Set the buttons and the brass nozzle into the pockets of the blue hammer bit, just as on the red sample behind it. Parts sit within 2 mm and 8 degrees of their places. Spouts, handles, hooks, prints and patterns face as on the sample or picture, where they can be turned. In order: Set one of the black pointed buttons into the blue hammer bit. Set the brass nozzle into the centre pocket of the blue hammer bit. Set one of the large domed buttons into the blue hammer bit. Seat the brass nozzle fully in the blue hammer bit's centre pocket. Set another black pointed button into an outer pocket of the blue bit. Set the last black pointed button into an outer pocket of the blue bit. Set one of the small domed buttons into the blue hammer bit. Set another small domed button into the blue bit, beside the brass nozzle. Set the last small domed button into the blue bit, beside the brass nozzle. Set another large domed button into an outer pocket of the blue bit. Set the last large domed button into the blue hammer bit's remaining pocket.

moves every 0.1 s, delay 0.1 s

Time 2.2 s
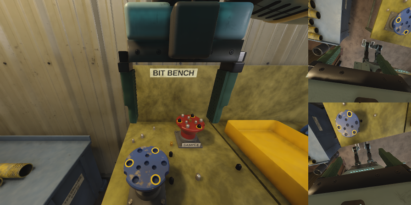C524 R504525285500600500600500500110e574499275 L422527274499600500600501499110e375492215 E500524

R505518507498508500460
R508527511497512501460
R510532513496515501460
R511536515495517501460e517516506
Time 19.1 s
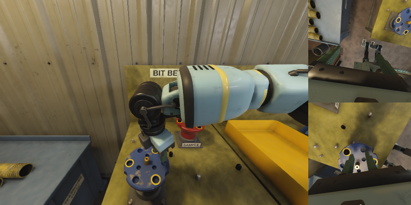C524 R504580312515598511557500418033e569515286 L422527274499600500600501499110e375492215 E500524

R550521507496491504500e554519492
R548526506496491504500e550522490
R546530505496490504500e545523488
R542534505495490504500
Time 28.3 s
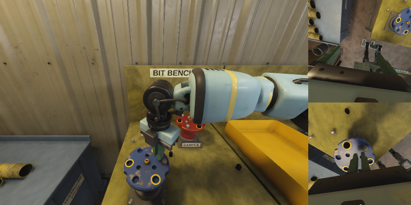C524 R503580312500600500579500438017e575520288 L422527274499600500600501499110e375492215 E500524

R552512509e544508487
R552513509e542511486
R552514509e539512485
R552514509e537512483
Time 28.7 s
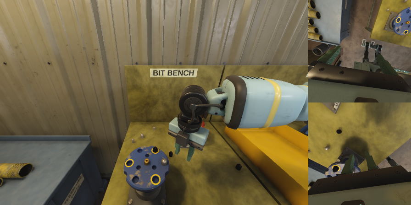C524 R528586316499600500579501438033e598525281 L422527274499600500600501499110e375492215 E500524

R552514509e535514482
R551515509e532514481
R551516508e530514480
R551516509e527513480
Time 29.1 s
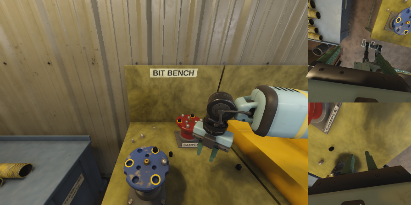C524 R550593320499600500579501438033e613531272 L422527274499600500600501499110e375492215 E500524

R552516509e524514481
R551517508e522514481
R551518508e519513482
R549518508e516510483
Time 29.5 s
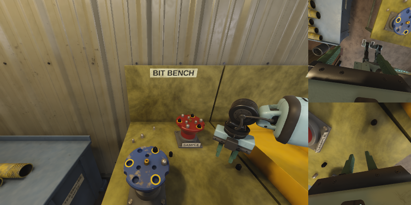C524 R572600323499600500579501438033e623537264 L422528274499600500600501499110e375492215 E500524

R547518508
R538516506
R527514504
R514510503
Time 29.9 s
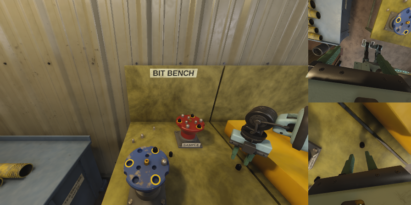C524 R590607326499600500579501438033e627541259 L422528274499600500600501499110e375492215 E500524

R505507501500500499500
R501504500
R500502500
hold
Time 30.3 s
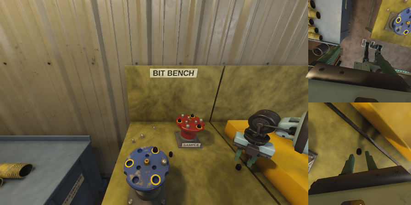C524 R593610326500600500579500438033e627542259 L422528274499600500600501499110e375492215 E500524

hold
R498505500
R497511500
R497514500
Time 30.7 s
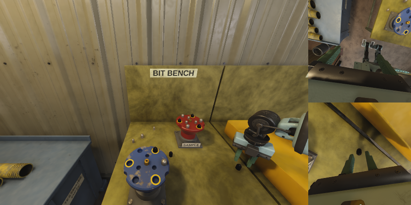C524 R593612326500600500579500438033e627543259 L422528274499600500600501499110e375492215 E500524

R499513500
R499510500
R500507500
hold
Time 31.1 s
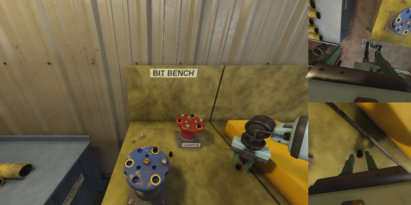C524 R592617326500600500579500438033e627545260 L422528274499600500600501499110e375492215 E500524

R500501500
R500500500500500500467
hold
hold
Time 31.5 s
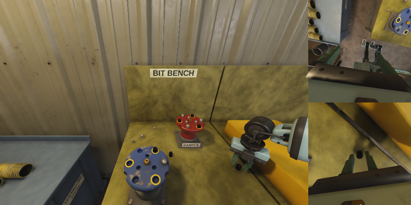C524 R592617326500600500579500438022e627545260 L422528274499600500600501499110e375492215 E500524

hold
R499498500
R496489499
R490478498
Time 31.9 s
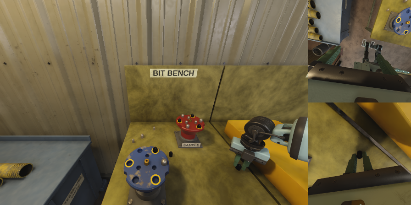C524 R592617326500600500579500438018e627545260 L422528274499600500600501499110e375492215 E500524

R478470497
R465466495e491482508
R457467494e487480512
R453470493e484483515
